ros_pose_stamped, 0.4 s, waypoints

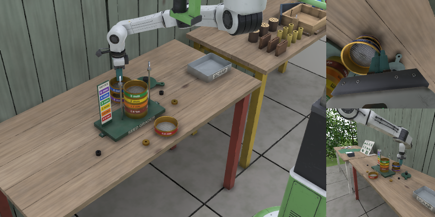R 909 90 85, 0 0 -100, 83 -56 0, 4. Base. Camera -408 1129 1201, 55 -56 -62, -71 -71 1
pose: {position: {x: 0.9091, y: 0.0901, z: 0.0854}, orientation: {x: -0.884, y: -0.468, z: 0.001, w: 0.001}}
gripper: {position: 0.0044}
base: {forward: 0.0000, left: 0.0000, turn_left: 0.000}

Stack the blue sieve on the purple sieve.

pose: {position: {x: 0.9089, y: 0.0893, z: 0.0618}, orientation: {x: -0.886, y: -0.464, z: 0.001, w: 0.001}}
gripper: {position: 0.0003}
base: {forward: 0.0002, left: -0.0002, turn_left: 0.000}
